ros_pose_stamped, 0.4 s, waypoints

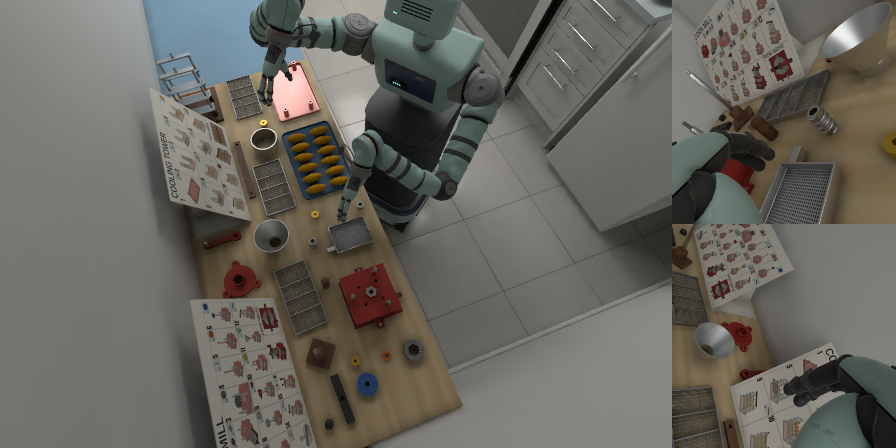R 517 -218 358, 0 0 -100, 100 0 0, 81, tips 13 -10 103, 18 89 104, 3 90 105. L 590 47 83, 13 -3 -99, -96 -25 -12, 81, tips 12 23 96, 18 -100 97, 3 -101 98. Base. Camera 985 306 1047, -31 -24 -92, -56 83 -3
right_pose: {position: {x: 0.5175, y: -0.2182, z: 0.3575}, orientation: {x: -0.707, y: -0.707, z: 0.001, w: 0.001}}
right_gripper: {position: 0.0806}
right_thumb: {thumb_x: 0.0126, thumb_y: -0.0103, thumb_z: 0.1033}
right_index: {index_x: 0.0178, index_y: 0.0890, index_z: 0.1043}
right_middle: {middle_x: 0.0034, middle_y: 0.0896, middle_z: 0.1053}
left_pose: {position: {x: 0.5895, y: 0.0469, z: 0.0832}, orientation: {x: -0.789, y: 0.611, z: -0.060, w: 0.027}}
left_gripper: {position: 0.0806}
left_thumb: {thumb_x: 0.0122, thumb_y: 0.0227, thumb_z: 0.0958}
left_index: {index_x: 0.0176, index_y: -0.1001, index_z: 0.0970}
left_middle: {middle_x: 0.0033, middle_y: -0.1011, middle_z: 0.0979}
base: {forward: 0.0000, left: 0.0000, turn_left: 0.000}

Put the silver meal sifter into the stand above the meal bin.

right_pose: {position: {x: 0.5173, y: -0.2182, z: 0.3576}, orientation: {x: -0.707, y: -0.707, z: 0.000, w: 0.001}}
left_pose: {position: {x: 0.6544, y: 0.0621, z: 0.0776}, orientation: {x: -0.909, y: 0.409, z: -0.078, w: -0.006}}
left_thumb: {thumb_x: 0.0129, thumb_y: 0.0229, thumb_z: 0.0967}
left_index: {index_x: 0.0176, index_y: -0.1017, index_z: 0.0967}
left_middle: {middle_x: 0.0033, middle_y: -0.1010, middle_z: 0.0980}
base: {forward: 0.0000, left: -0.0001, turn_left: 0.000}
